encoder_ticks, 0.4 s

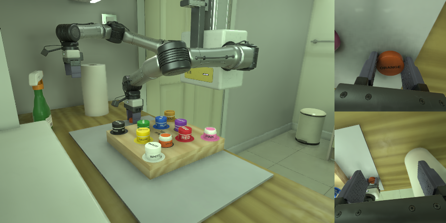R joints 111 29 -114 70 112 -85 36, 642 -224 238, 0 0 -100, 1 -100 0, 94. L joints 92 3 -112 98 89 -68 95, 423 -78 23, 0 0 -100, 1 -100 0, 45. Torso joints 327. Base. Camera 878 828 366, -56 -78 -29, -81 58 1
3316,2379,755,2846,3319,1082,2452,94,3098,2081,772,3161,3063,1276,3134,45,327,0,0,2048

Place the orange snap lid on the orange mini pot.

3316,2379,755,2846,3320,1082,2453,94,3153,2139,788,3219,3102,1260,3117,36,327,0,0,2048
